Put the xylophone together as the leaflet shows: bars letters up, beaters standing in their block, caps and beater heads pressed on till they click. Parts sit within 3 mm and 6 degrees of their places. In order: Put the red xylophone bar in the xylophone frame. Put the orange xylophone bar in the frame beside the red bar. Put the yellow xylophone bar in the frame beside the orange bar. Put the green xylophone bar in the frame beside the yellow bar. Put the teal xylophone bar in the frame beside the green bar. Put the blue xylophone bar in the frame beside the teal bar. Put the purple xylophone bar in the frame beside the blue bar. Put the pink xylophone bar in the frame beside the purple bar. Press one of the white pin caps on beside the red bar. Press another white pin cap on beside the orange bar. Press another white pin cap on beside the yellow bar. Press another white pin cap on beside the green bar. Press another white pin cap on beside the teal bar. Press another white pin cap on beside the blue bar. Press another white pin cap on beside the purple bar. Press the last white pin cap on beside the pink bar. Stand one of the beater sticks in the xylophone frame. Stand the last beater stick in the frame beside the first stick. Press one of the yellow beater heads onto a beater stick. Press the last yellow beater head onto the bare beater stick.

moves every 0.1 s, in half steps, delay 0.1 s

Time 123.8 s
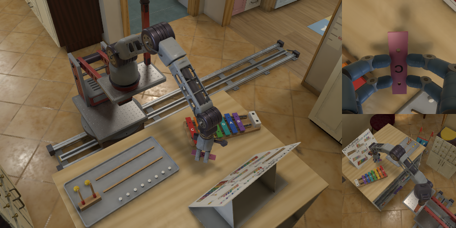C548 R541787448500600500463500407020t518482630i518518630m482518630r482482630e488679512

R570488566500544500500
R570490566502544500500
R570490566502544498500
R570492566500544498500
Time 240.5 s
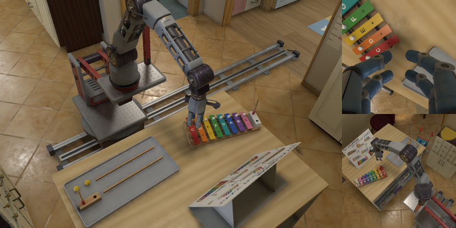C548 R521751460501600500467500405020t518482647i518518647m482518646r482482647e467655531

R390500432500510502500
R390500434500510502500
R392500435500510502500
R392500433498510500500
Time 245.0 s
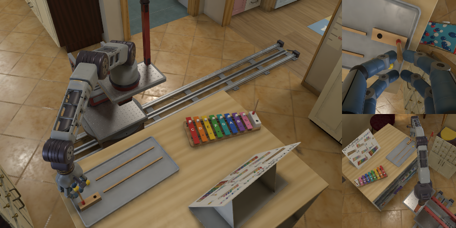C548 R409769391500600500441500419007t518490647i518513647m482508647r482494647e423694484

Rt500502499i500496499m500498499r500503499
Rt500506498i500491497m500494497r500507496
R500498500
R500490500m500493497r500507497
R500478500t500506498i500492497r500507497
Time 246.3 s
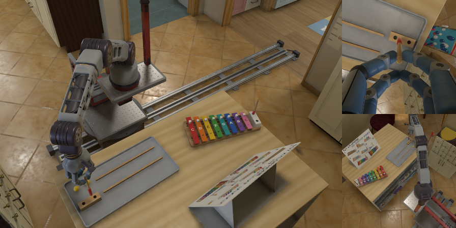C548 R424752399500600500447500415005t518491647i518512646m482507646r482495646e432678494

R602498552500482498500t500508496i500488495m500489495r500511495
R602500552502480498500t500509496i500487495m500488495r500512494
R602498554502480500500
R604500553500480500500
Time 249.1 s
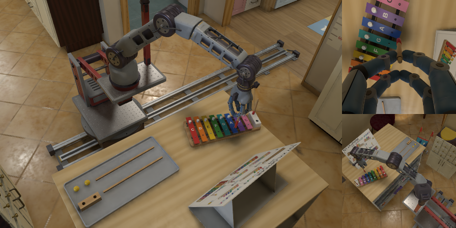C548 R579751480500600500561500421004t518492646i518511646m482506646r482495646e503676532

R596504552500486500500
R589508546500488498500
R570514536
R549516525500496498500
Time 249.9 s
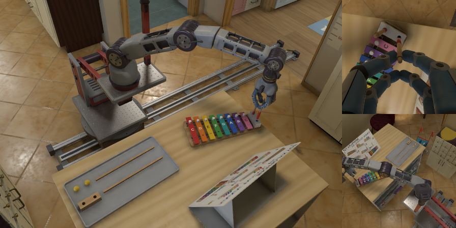C548 R604754494500600500569500428004t518492646i518511646m482506646r482495646e518692535

hold
R502504498
R504508499
R502510500
R500508500
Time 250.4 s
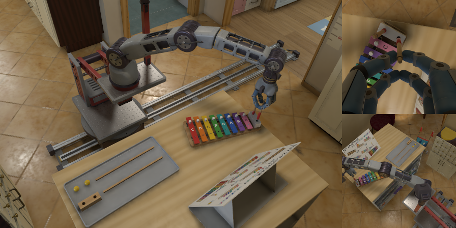C548 R604755493500600500569500428004t518492646i518511646m482506646r482495646e519693535

R500508500
R500510500
R500510500
R500510500
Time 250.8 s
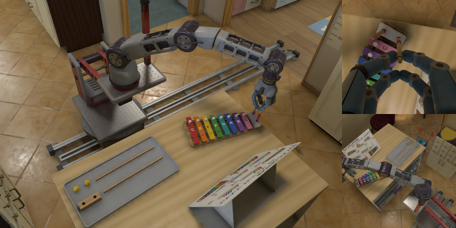C548 R604757493500600500569500428004t518492646i518511647m482506646r482495646e519693535

R500510500
R500510500
R500510500
R500510500
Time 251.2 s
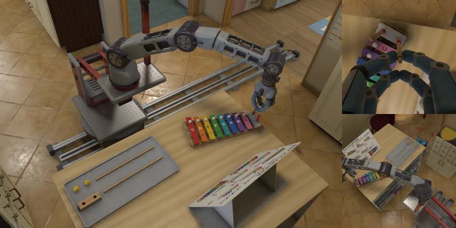C548 R604760493500600500569500428004t518492646i518511647m482506646r482495646e519693535

R500510500
R500510500
R500510500
R500510500
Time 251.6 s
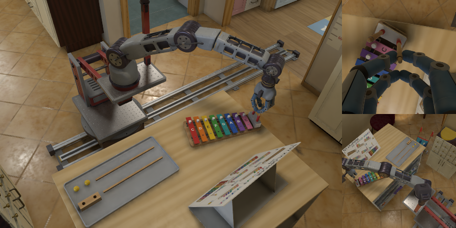C548 R604762493500600500569500428004t518492646i518511647m482506646r482495646e519693535

R500510500
R500510500
R500510500
R500510500
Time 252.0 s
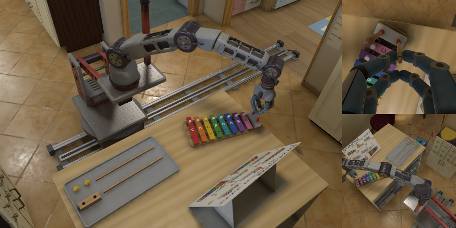C548 R604764493500600500569500428004t518492646i518511647m482506646r482495646e519694535

R500508500
R500506500
R500504500
hold
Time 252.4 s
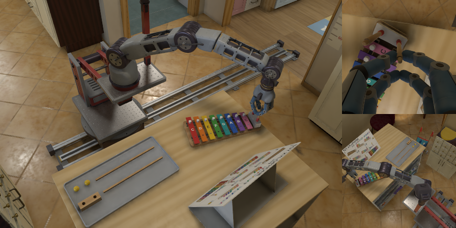C548 R604766493500600500569500428004t518492646i518511647m482506646r482495646e519694535

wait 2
Rt500505498i500493497m500494497r500506497
Rt500499500i500499500m500499500r500501500
Ri500501500m500501500r500499500
hold
Rt500500499i500501500m500501500r500499500
Rt500499500i500501500
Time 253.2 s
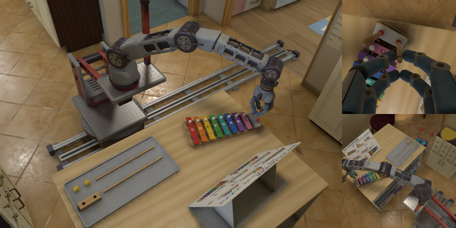C548 R604766493500600500569500428008t518490646i518513647m482508646r482493646e519694535

Rt500495500i500505500m500505500r500495500
Rt500492500i500508500m500509500r500489500
Rt500490500i500510500m500512500r500486500
Rt500492500i500508500m500511500r500488500
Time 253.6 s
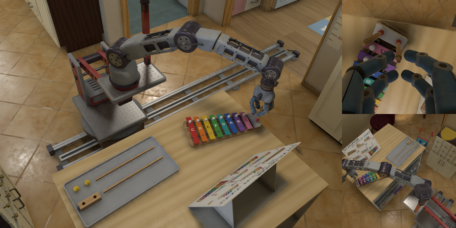C548 R604766493500600500569500428020t518483646i518519647m482514646r482487646e519694535

Rr500492500
Ri500501499
hold
Ri500499500
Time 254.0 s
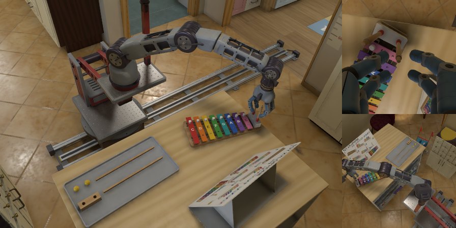C548 R604766493500600500569500428031t518477646i518524646m482523646r482477646e519694535

R492482497
R481450491500498500500
R453438477500496500500
R414458462500492500500
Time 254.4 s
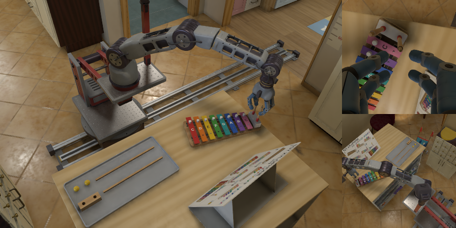C548 R599758491501600500570500429031t518477646i518524647m482523646r482477646e515688534

R389478453500488500500
R382490449500486500500
R382498447500486502500
R382500447500484502500
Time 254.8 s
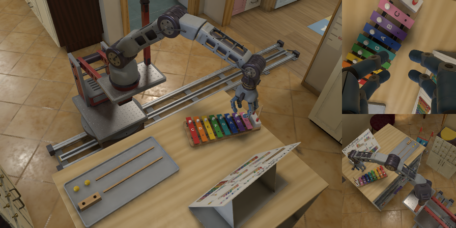C548 R571755479501600500578499437031t518477646i518524647m482523646r482477646e498671533

R382500449500482502500
R382498449500482502500
R382500447500482502500
R382500447498482500500
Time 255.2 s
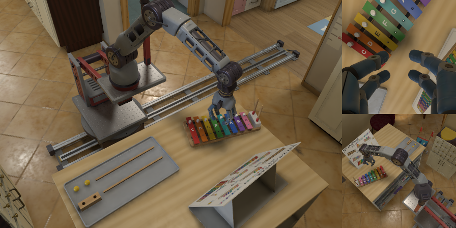C548 R548755469500600500585500447031t518477646i518524647m482523646r482477646e483663531

R382498447498480500500
R382500449500478502500
R382502447500480502500
R382500449500480502500
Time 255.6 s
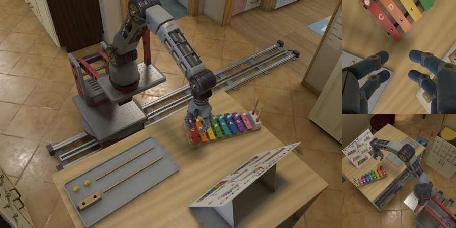C548 R523755458501600500592499461031t518477646i518524647m482523646r482477646e470658529

R382498449500478502500
R384500448500478502500
R382500447498478502500
R382500447498478502500
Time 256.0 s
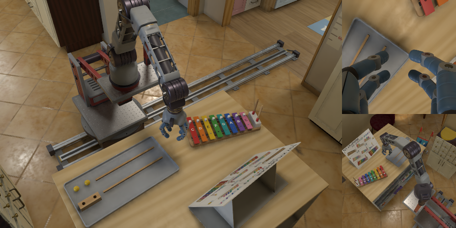C548 R497755447501600500597499477031t518477646i518524647m482523646r482477646e460656526

R382498449500478502500
R382502449500478502500
R382500449498480502500
R382500447500480502500
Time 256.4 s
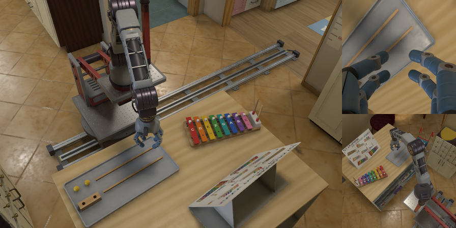C548 R471755435501600500600499493031t518477646i518524647m482523646r482477646e450657521

R382502447500480502500
R382506449500482502500
R386516450500482502500
R390532451498482502500
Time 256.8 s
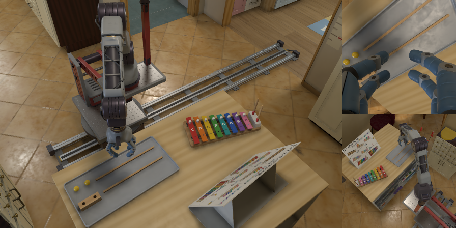C548 R446756424500600501600500508031t518477646i518524647m482523646r482477646e440661512

R395554455498484502500
R407574459500486502500
R416586462500488500500
R420586465498488500500
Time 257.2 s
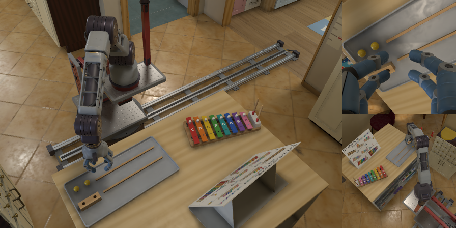C548 R425771415501600501598499519031t518477646i518524647m482523646r482477646e431671501

R429576470498492502500
R447560477500494502500
R466536485
R485516494
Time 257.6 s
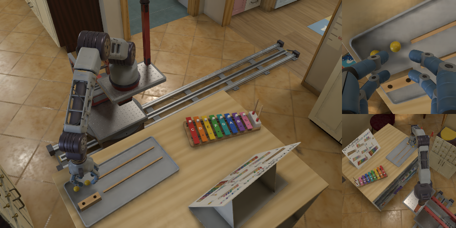C548 R413785410500600501597499524031t518477646i518524647m482523646r482477646e425680493

hold
hold
hold
R502510500
R502520500
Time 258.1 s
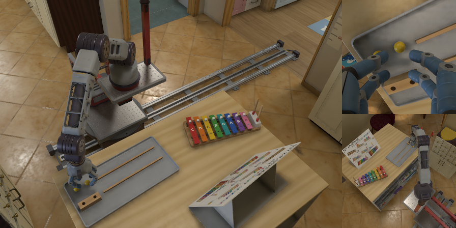C548 R413785410500600500597500524031t518477646i518524647m482523646r482477646e425680493

R502526500
R502528500
R502528500
R500526500
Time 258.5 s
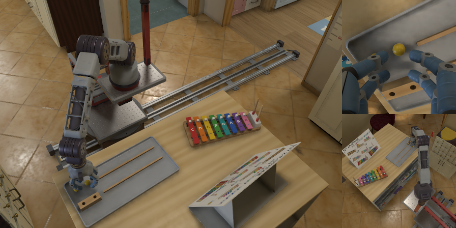C548 R413791410500600500597500524031t518477646i518524647m482523646r482477646e425683491

R500522500
R500518500
R500510500
hold
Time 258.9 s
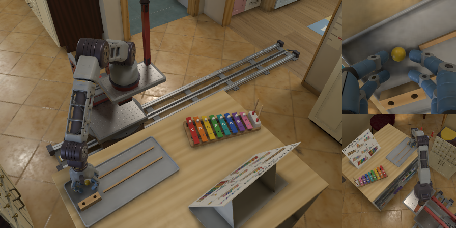C548 R413795410500600500597500524031t518477646i518524647m482523646r482477646e425684490

hold
Rt500501500i500498500m500499500r500501500
Rt500505500i500495500m500496500r500505500
Ri500495500
Rt500505500i500495500m500496500r500505500
Rt500505500i500495500m500496500r500505500
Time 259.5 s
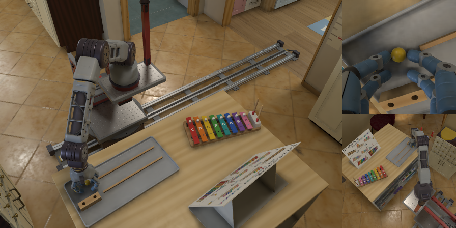C548 R413795410500600500597500524021t518482647i518519647m482520646r482481646e425684490

Rt501500500i500499500m500496500r500505500
Rm500496500r500505500
Rm500496500r500505500
Rm500496500r500505500
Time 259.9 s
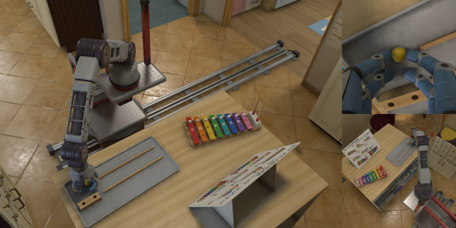C548 R413795410500600500597500524021t519482647i518519647m482516646r482486647e425684490

Rm500496500r500505500
Rm500496500r500505500
Rm500496500r500505500
Rm500496500r500505500
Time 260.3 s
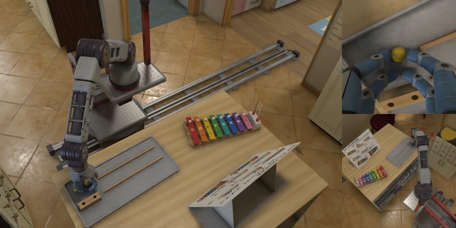C548 R413795410500600500597500524021t519481647i518519647m482511646r482492647e425684490

Rm500496500
Rm500495500
Rt500501499i500497499m500499499r500502499
Rt500510497i500485495m500488494r500514493
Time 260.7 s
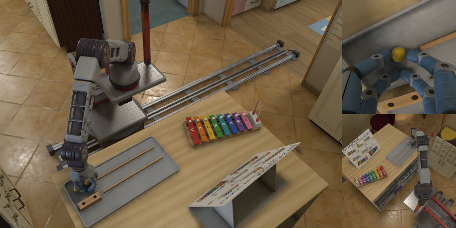C548 R413795410500600500597500524021t519482647i518518647m482508647r482494647e425684490

Rt499518493i500474488m500477486r500525485
R502494500t499523489i500468483m500470481r500531479
R510464503500502500500r500530480
R521430511i500469484
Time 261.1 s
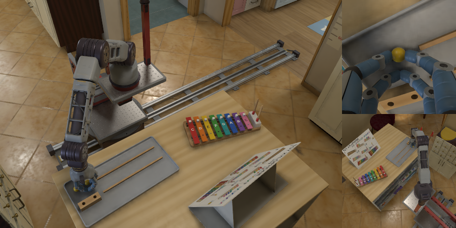C548 R414792410500600500597500523016t518484646i518516646m482507645r482497646e425683491

R541410522500506500500t501521490
R560406530500510500500
R574406536500514500500
R577410539500516500500
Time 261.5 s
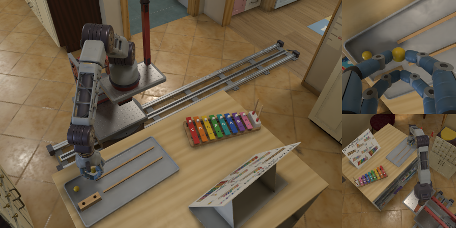C548 R426772416500600500599500516016t519484646i518516646m482507645r482497646e432670502

R581412541500516498500
R583416542502518498500
R589426544502518498500
R594438547502520500500
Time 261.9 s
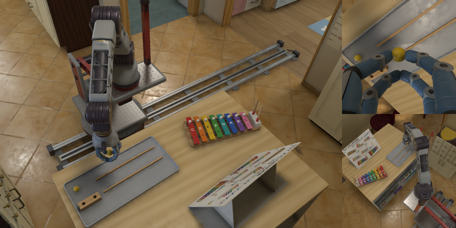C548 R444754425500600500600500503016t519484646i518516646m482507645r482497646e440660515

R600452552500520500500
R608468555502520498500
R609482555502522498500
R612496554500524498500
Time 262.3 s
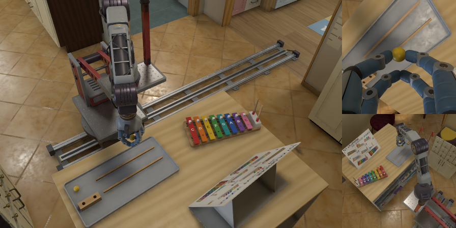C548 R467746437499600500599501487016t519484646i518516646m482507645r482497646e448654525

R611500556500524498500
R613500558502524498500
R613500558502524498500
R611500558500524498500
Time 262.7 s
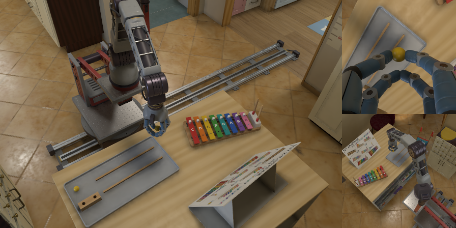C548 R491746449500600500595500469016t519484646i518516646m482507645r482497646e456652531

R611500556500524498500
R611500556500524498500
R611500556502524498500
R611500558502524498500
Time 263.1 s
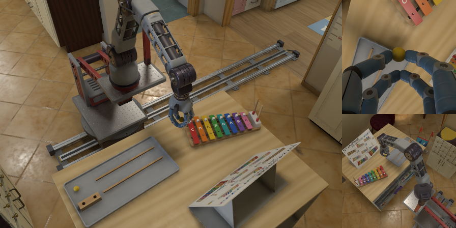C548 R515746462500600500588500452016t519484646i518516646m482507645r482497646e464653535

R611500558500524500500
R611500558500522500500
R613502556502522498500
R611500556502522498500
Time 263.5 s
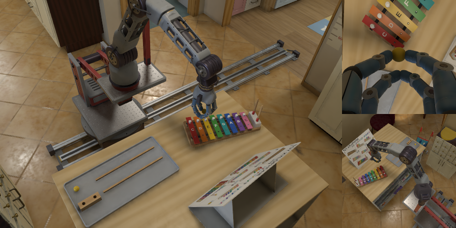C548 R540746474499600500578501438016t519484646i518516646m482507645r482497646e475656537

R611500558500520498500
R611500558500520498500
R611500558500520498500
R611500556500518498500
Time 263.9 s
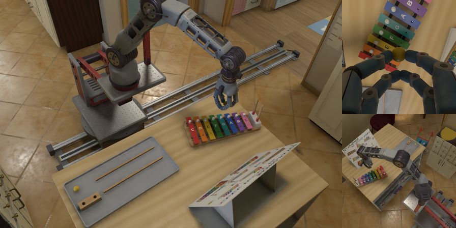C548 R567746488500600500566500425016t519484646i518516646m482507645r482497646e488662539

R611500556500516498500
R611502556502514500500
R608504555502514500500
R600508552500512498500
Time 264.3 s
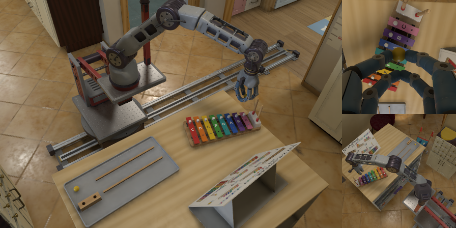C548 R588747499499600500558501419016t519484646i518516646m482507645r482497646e505673541

R579512541
R556518530500504498500
R528512514
R509504505
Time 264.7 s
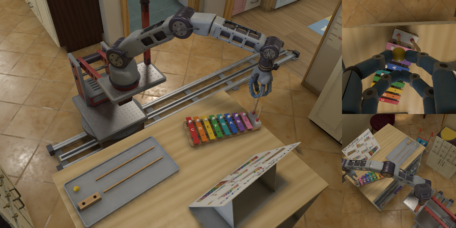C548 R601749506500600500555500417016t519484646i518516646m482507645r482497646e514682542

hold
hold
R498508500
R498520500
R500528498
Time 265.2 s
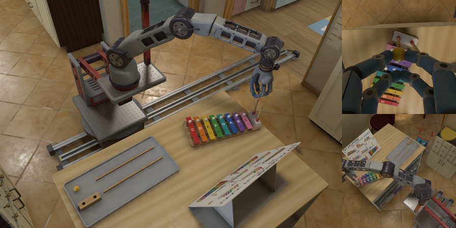C548 R601751506500600500555500417016t519484646i518516646m482507645r482497646e514682542

R500530498
R500524500
R500516500
R500512500
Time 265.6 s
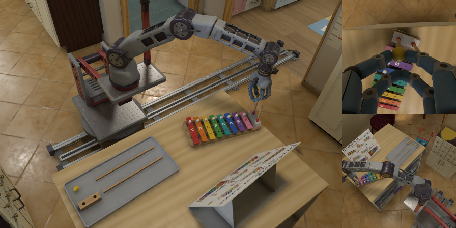C548 R601757506500600500555500417016t519484646i518516646m482507645r482497646e514683542

R500510500
R500508500
hold
hold
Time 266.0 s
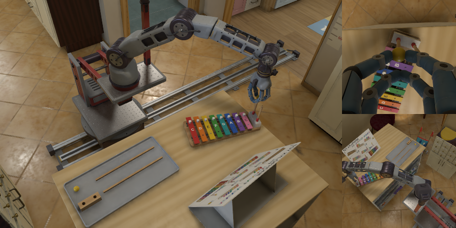C548 R601758506501600500555500417016t519484646i518516646m482507645r482497646e514683542

hold
R500508500
R500514500
R500516500
R500518500
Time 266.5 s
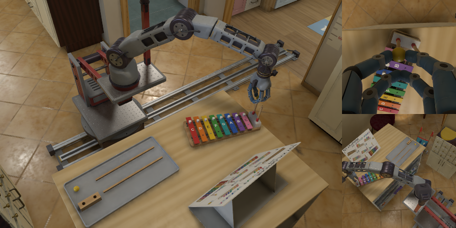C548 R601759506501600500555499417016t519484646i518516646m482507645r482497646e514683542

R498520500
R498520500
R500514500
hold
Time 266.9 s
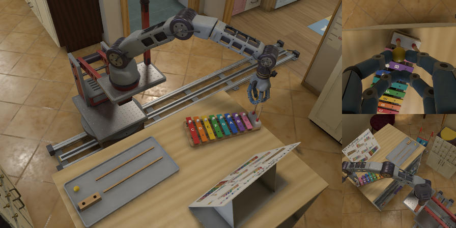C548 R601760506501600500555499417016t519484646i518516646m482507645r482497646e514683542

R500508500
R498504500
R498500500
R500498500
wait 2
